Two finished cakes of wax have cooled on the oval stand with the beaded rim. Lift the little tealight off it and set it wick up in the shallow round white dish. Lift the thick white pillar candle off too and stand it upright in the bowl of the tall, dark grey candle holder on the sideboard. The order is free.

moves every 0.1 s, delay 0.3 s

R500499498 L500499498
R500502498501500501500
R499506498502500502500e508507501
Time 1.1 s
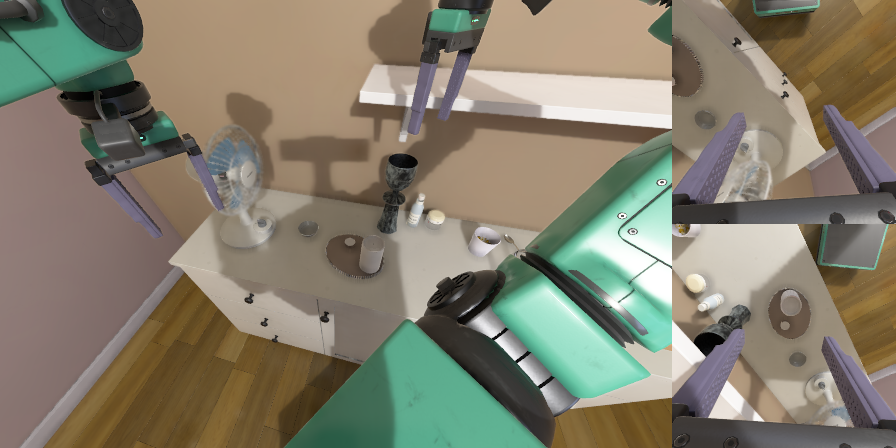C546 R541542350500600500424500435080e571506286 L443563312500600500424500436080e426517241

R498513499504499504500e517516501
R497520499506498506500e523521498
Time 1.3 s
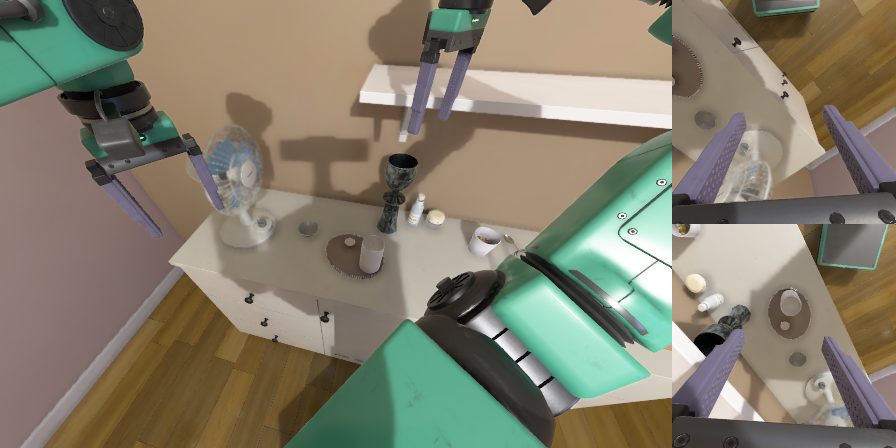C546 R541542350500600500424500435080e571506286 L444563312500600500424500436080e426517241

R496527500508498509500e526524490
R495534500510497512500e527525483
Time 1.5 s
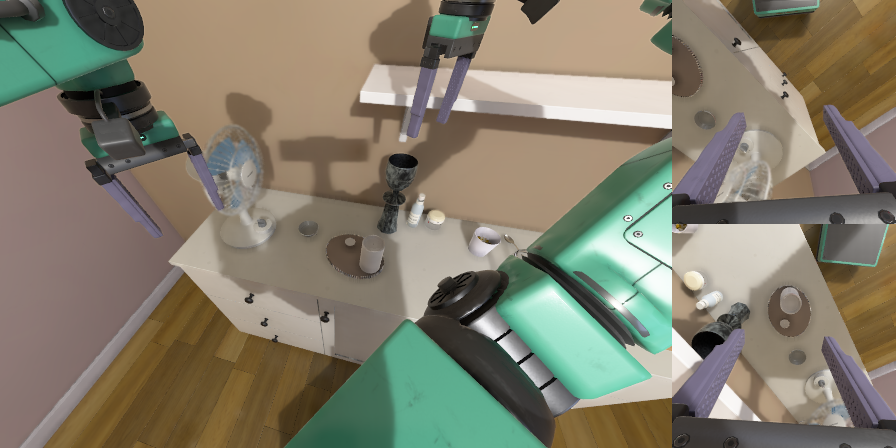C546 R541544350498600502424500435080e573507286 L444563312500600500424500436080e426517241

R494538500511497513500
R494539500512497513500
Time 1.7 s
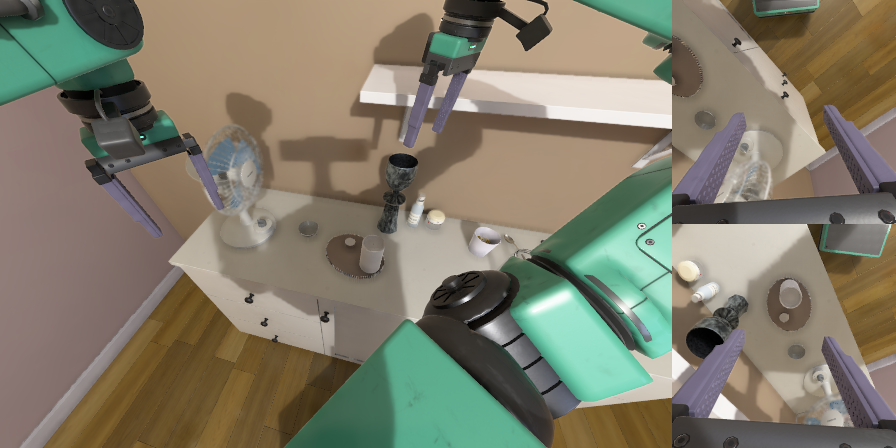C546 R540550351493599507425499434080e579512285 L444563312500600500424500436080e426517241

R494539500512497513500e520529474 L499500498
R493539499512497513500e516528474
